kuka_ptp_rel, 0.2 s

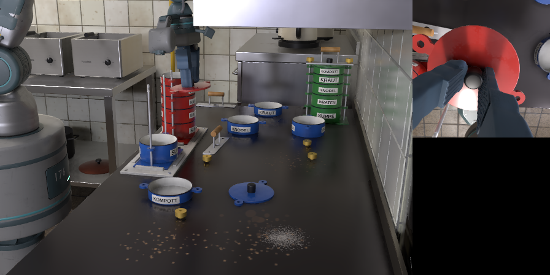R joints -11 15 110 -4 51 -149, 520 82 233, 9 -4 -100, -30 -95 1, 19. Torso joints 19. Base. Camera 736 -1196 505, -12 94 -32, 99 13 0

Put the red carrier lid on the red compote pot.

PTP_REL {A1 -4.70, A2 -0.61, A3 -2.63, A4 0.37, A5 3.50, A6 -1.01}
GRIP(0.0)
